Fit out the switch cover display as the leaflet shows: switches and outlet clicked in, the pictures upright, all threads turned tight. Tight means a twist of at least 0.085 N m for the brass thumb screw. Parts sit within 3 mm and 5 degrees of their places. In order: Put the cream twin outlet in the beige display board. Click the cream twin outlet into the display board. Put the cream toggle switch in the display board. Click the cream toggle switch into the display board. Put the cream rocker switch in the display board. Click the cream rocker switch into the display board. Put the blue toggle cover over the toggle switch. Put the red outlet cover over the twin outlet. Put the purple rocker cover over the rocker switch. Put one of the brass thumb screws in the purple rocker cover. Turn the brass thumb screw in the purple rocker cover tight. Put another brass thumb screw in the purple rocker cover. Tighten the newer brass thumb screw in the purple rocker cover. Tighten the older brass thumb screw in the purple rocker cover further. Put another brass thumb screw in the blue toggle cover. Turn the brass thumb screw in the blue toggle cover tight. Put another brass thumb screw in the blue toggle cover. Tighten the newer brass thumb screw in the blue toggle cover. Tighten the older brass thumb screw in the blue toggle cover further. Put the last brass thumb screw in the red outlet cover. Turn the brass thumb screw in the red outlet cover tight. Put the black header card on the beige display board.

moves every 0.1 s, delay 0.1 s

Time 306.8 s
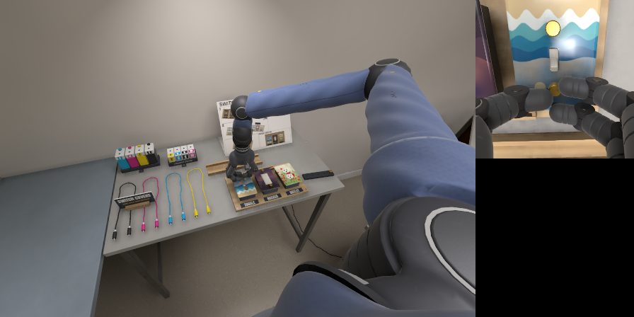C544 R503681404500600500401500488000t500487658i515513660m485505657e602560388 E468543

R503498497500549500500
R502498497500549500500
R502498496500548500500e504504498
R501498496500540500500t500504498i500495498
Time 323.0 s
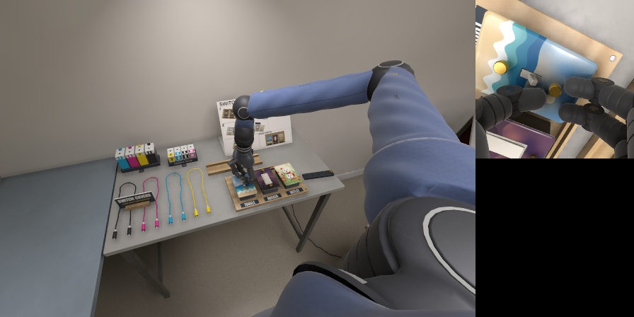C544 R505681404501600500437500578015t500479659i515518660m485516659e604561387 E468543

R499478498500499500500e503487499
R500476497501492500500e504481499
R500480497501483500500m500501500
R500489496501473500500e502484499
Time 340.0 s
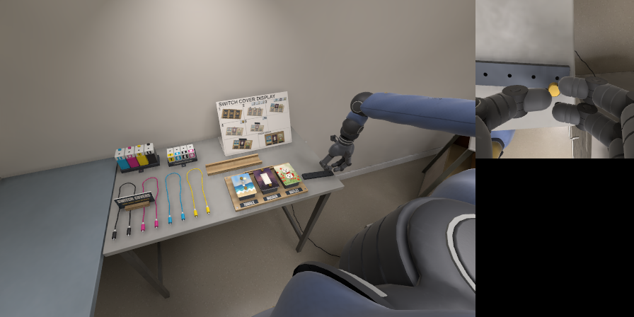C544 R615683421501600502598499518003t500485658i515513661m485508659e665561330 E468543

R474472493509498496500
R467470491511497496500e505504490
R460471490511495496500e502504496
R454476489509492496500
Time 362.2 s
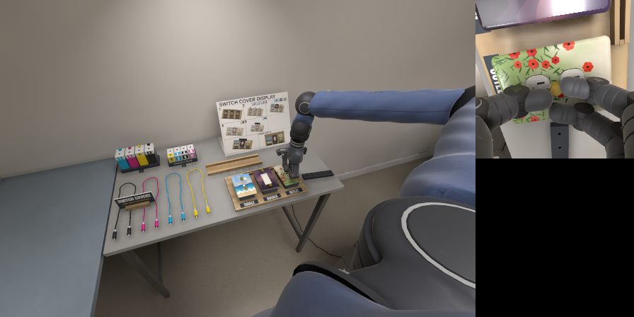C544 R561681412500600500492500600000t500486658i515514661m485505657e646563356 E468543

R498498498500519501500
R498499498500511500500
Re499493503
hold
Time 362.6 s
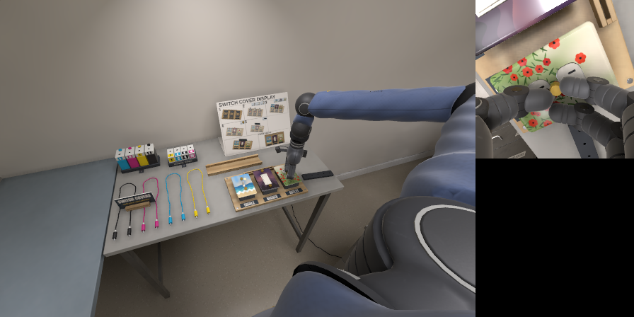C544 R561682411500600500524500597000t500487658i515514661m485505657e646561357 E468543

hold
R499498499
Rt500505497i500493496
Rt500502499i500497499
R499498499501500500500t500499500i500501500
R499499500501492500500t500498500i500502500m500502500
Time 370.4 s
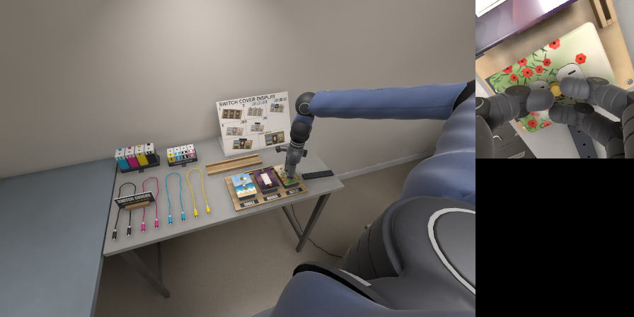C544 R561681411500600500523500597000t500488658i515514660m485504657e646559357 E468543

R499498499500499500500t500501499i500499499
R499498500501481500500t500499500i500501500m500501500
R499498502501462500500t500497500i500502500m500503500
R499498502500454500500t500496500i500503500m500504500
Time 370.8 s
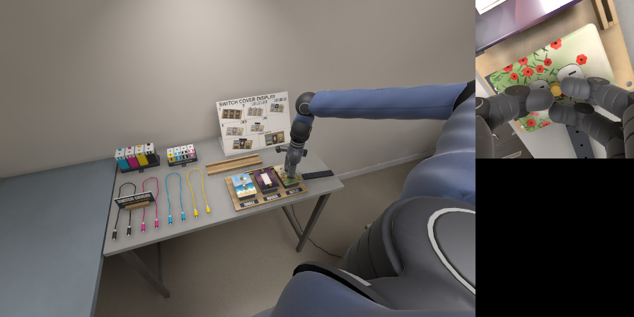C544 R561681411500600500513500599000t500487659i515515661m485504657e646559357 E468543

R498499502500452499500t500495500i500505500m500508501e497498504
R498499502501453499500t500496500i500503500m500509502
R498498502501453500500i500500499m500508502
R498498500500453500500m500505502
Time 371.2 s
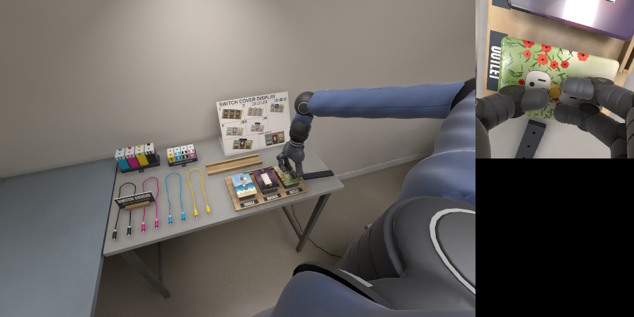C544 R560681413500600500446500584011t500482659i515519661m485511658e645558358 E468543

R498498500500463500500t500507500i500494500m500497502
R499498500500482500500t500506500i500495500m500496501
Ri500495500
R499498498t500499500i500499500m500495500
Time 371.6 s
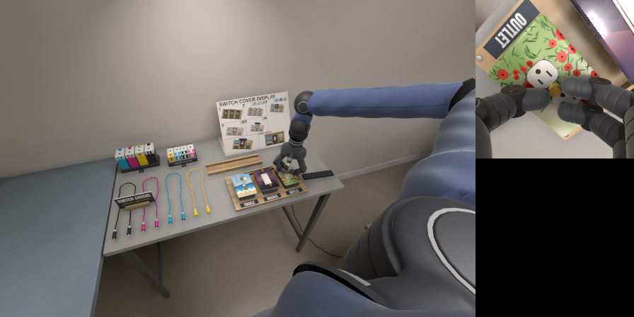C544 R560681414500600500412500547007t500485659i515515660m485513660e644559358 E468543

Rm500495500
Rt500500499i500499499m500500499
Rt500507496i500494497m500497497
Rt500513493i500490495m500493495
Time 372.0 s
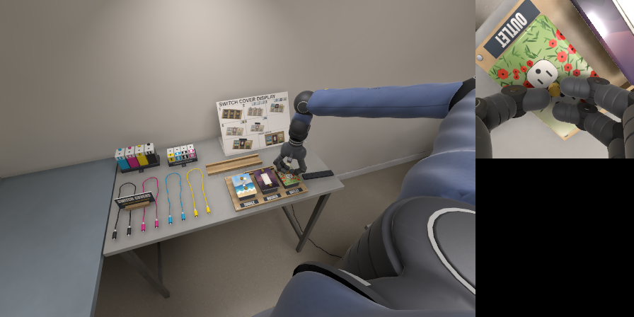C544 R559681414500600500412500547005t500484659i515514660m485509660e644559358 E468543

Rt500516490i500487493m500489494
Rt500514491m500493496
R499498498501511500500t500514491i500486493m500495498e499498502
R500497498500530500500t500514491i500485493
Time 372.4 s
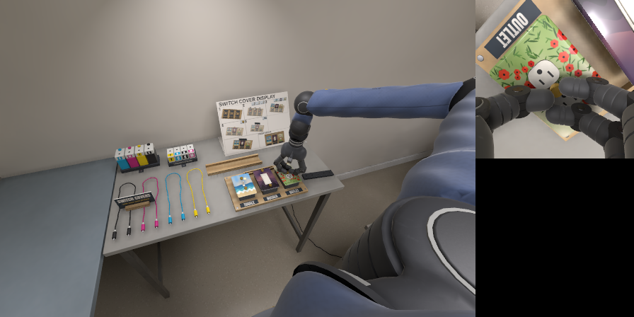C544 R560682413500600500413500549000t500488658i515513660m485502655e644559358 E468543

R500497497500544500500t500514491m500495498
R501498496500549500500t500515491
R500497496500549500500
R499497496500549500500
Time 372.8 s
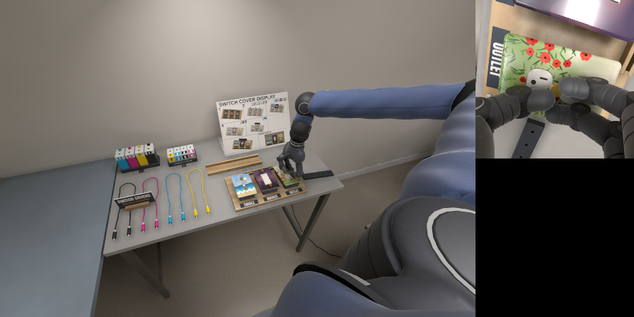C544 R560682412500600500458500591000t500489658i515513660m485501656e645559357 E468543

R499498496500548500500e501499500
R499498496500542500500i500484492e500498501
R499498498500524500500t500513491
R499498499500508500500m500496498
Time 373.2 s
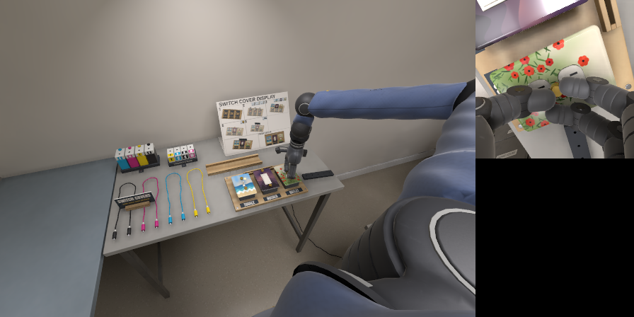C544 R561681411500600500520500598000t500489658i515514660m485501656e646558357 E468543

Rm500496497
hold
Rt500509494i500489495m500497498
R499498499500502500500t500502499i500497499m500499500
R499498500500497500500t500499500i500501500m500501500
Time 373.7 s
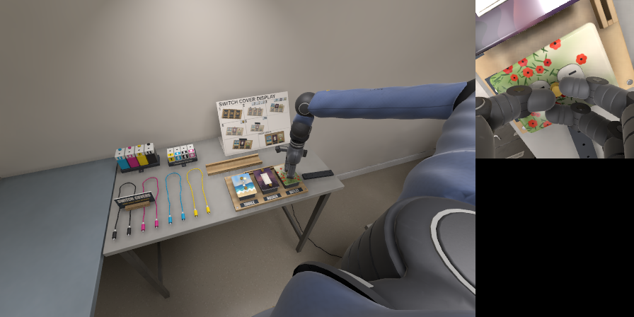C544 R561681411500600500523500597000t500489658i515514660m485501656e646558357 E468543

R499498501500478500500t500498500i500502500m500503500
R499498502500461500500t500497500i500503500m500504500
R498498502500454500500t500495500i500505500m500508501
R498498502500453500500t500494499i500506499m500512502
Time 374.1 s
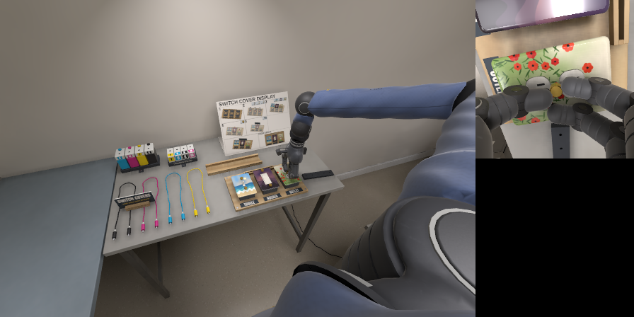C544 R560681412500600500484500599002t500486659i515516661m485504656e645559357 E468543

R498498502501453500500t500494500i500502500m500511503e497499504
R498499502501453500500t500497500i500498500m500508503
R498498501501453500500t500503501i500498500m500501503
R499499499500467499500t500507500i500494499m500497501
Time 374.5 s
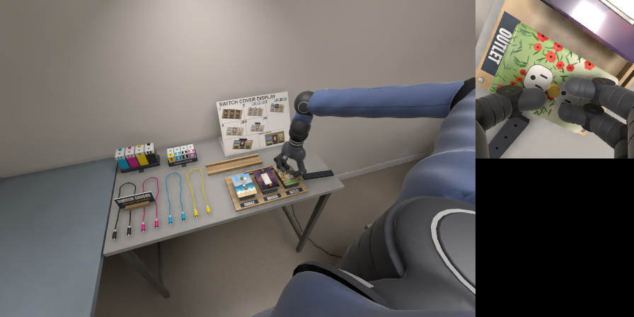C544 R560681413500600500424500565015t500480658i515519661m485515659e645558358 E468543

R499498499500486500500i500494499m500496500
R499498499500497500500t500505500i500495500m500495500
Rt500499500i500495500m500495500
Ri500501500m500495500
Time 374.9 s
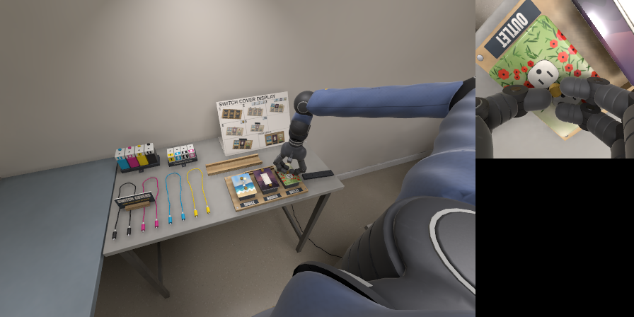C544 R559681414500600500412500547005t500485659i515514660m485511660e644558358 E468543

Rt500504497i500497498m500498498
Rt500510494i500493496m500495496
R500498499500501500500
R500498498500515500500t500510495i500492496m500496498
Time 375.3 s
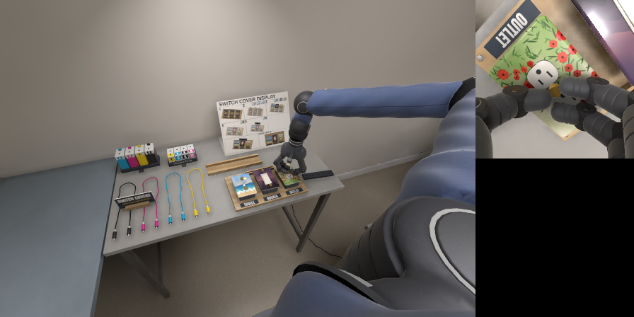C544 R560681413500600500412500547001t500486658i515513660m485506658e644558358 E468543

R500498497500534500500t500510495i500491496m500497499
R501497497500545500500t500511493i500489495m500496498e502499499
R501497496500548500500t500512492i500488494m500496498
R500497496500549500500t500513491i500486493m500495497
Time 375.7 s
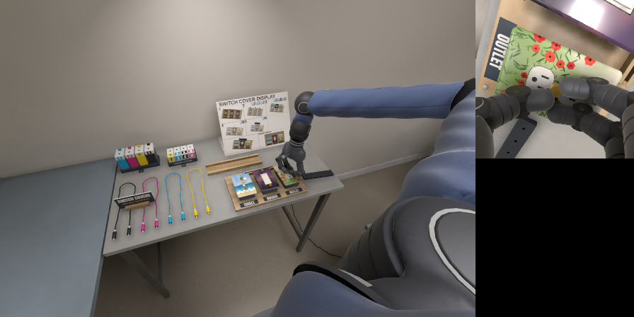C544 R560681413500600500446500584000t500488658i515513660m485502656e645559358 E468543

R499498495500549500500
R498497495500548500500t500514491i500484492m500494497
R498497496500539500500
R497497497500520500500
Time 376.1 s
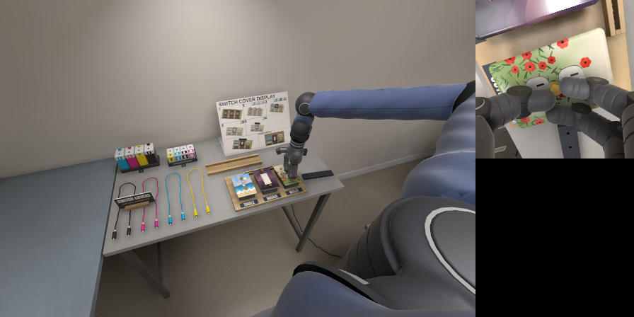C544 R561682411500600500512500599000t500490657i515514660m485501656e645559357 E468543

R497497498500506500500
hold
hold
R496497499500501500500t500507496i500490496m500497499
R496497499500499500500t500501500i500499500m500499500e499497502
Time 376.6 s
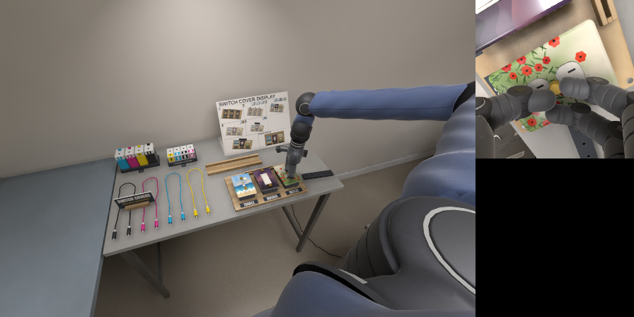C544 R561682411500600500523500597000t500490658i515514660m485501656e646559356 E468543

R496497500500482500500t500499500i500501500m500501500e498498502
R496497502501463500500t500497500i500502500m500503500e498498503
R497498502501454500500t500496499i500503499m500504499
R497498503500453500500t500494499i500505499m500511501
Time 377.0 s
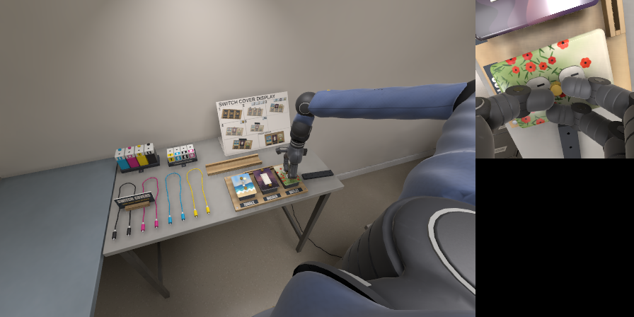C544 R560681412500600500497500600000t500487658i515516661m485502656e645558357 E468543

R498498502500453499500t500494499i500504499m500512502
R498499501501453499500t500495500i500501500m500510503
R498499501501453500500t500498501i500498500m500506503
R498498500500463500500t500506501i500495500m500498502e498498503
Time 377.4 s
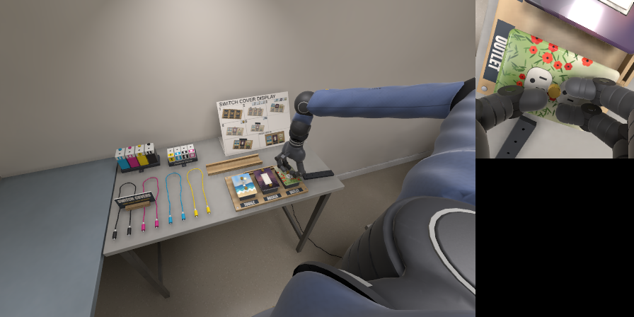C544 R560681413500600500433500574013t500481658i515520660m485513658e645559358 E468543

R499498499500482500500i500495500
Rt500506500i500495500
R499498499t500499500i500495500m500495500
Ri500499500m500495500
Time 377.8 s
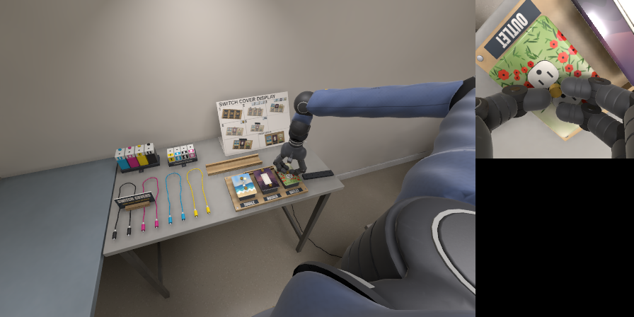C544 R560681413500600500412500547006t500485659i515515660m485512660e644558358 E468543

Ri500501499
Rt500507496i500496497m500497498
Rt500513493i500490495m500494495
Rt500515491i500488494m500493494
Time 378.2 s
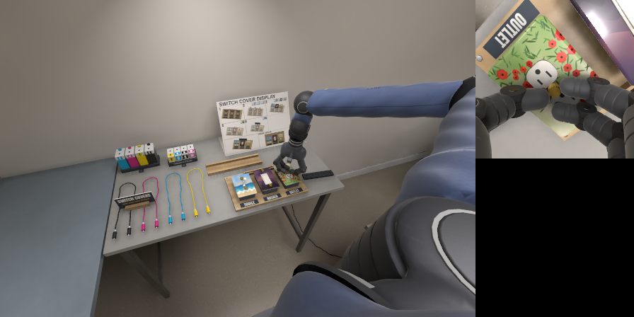C544 R559681414500600500412500547004t500484659i515514660m485507660e644558358 E468543

Ri500488494
R500498498500511500500t500514490i500486493m500495497
R501498497500530500500m500497499
R501498497500544499500t500515491i500484493m500496499
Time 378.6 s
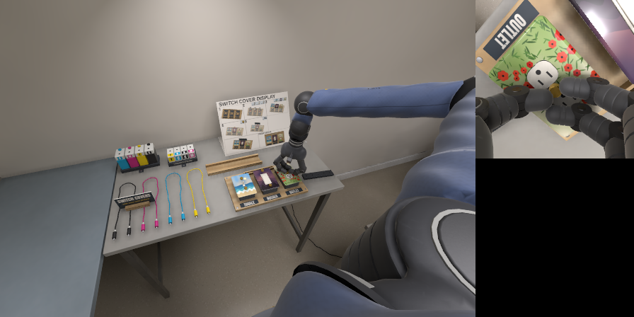C544 R559681414499600500413499549000t500487658i515514659m485502654e644558358 E468543

R502498496499548499500
R501498496499548500500
R501498496500548500500e501499500
R500498496500548499500e499499501
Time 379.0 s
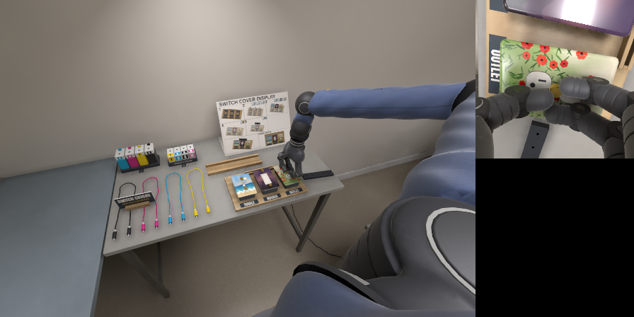C544 R560681412499600500467500594000t500487659i515514660m485500655e646559357 E468543

R499498496499542499500t500516490i500483492m500495498e498501502
R498498497499524500500e500499501
hold
hold
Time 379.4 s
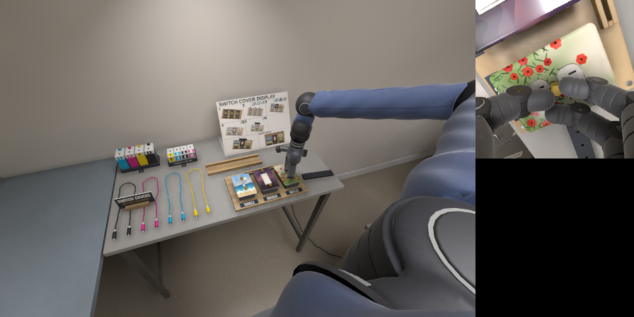C544 R560681411500600500522500597000t500489658i515513660m485500656e646558357 E468543

Rt500513491i500484491
Rt500506497i500492497m500498499
Rt500499500i500499500m500501500
Rt500498500i500501500m500502500
R499498499t500497500i500503500m500503500
Rt500497499i500504499m500504500
